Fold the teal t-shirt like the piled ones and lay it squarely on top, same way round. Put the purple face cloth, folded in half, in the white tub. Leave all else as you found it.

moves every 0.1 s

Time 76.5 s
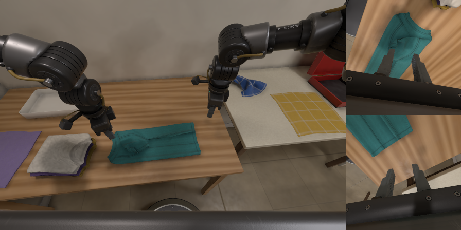C552 R540619347500600500521500598037e592527324 L441618319500600503457497590037e388519312 E500552

R496504511500510500497 L518503497501512501497
R496505510500510500500 L519504497501513501500
R496505509500511500500 L520504497501513500500e522499510
R496505510501511500500 L521504497501514500500
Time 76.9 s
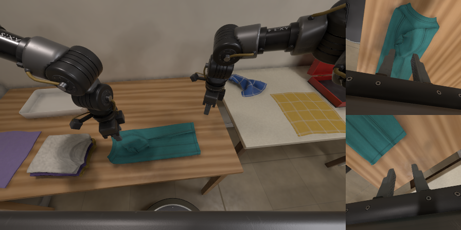C552 R538621351500600499536501593034e588529325 L449620318499600505475495597034e397519316 E500552

R496505510501511500500 L521504497501514501500
R495505509500511500500 L522504497501514501500
R495506508500511500500 L522505498501514501500
R495506508500511500500 L522505499501515501500
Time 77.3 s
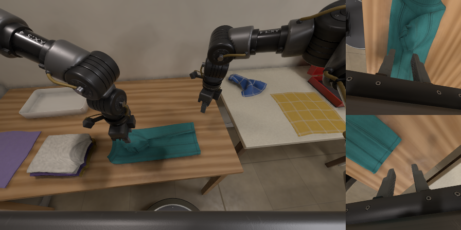C552 R536623355500600500551500586034e585532327 L458622317499600506496494600034e408520321 E500552

R495506507501511500497 L523505498502516501497
R495506506501511500500 L524506498502516501500
R495507505500511500497 L524506498501516501500
R496507504500511500500 L525506499501516501500
